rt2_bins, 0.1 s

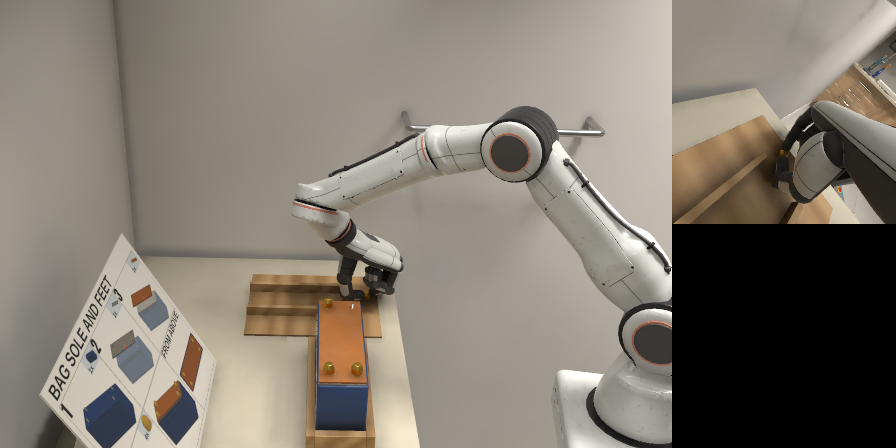R 549 -319 -1, 0 -1 -100, -82 -57 1, 2, tips 24 49 154, 26 83 156, 9 63 89, -14 60 80, -31 60 72. Base. Camera 431 1058 862, 12 -89 -45, -99 -16 4

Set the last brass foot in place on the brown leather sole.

0 128 129 141 129 127 131 255 128 128 128 128 127 128 128 128 128 128 128 128 128 128 128 128 128 128
